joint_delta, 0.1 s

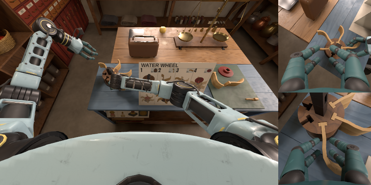R joints 54 -6 -85 73 25 -67 147, 486 166 67, 49 25 -83, 46 -89 1, 23, tips 18 -19 131, 19 19 131, -19 19 131, -19 -19 131. L joints 51 45 -29 75 -99 85 -138, 602 290 228, 29 -50 -82, -87 -50 0, 23, tips 19 20 131, 19 -20 131, -19 -20 131, -19 19 131. Torso joints 692. Base. Camera 118 2 633, 46 0 -89, 0 -100 0

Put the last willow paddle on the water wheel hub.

R528533528601528426494501t500500500i500501500m500500500r500499500 L500500500501500500501501t500500500i500500500m500500500r500501500 B500500500
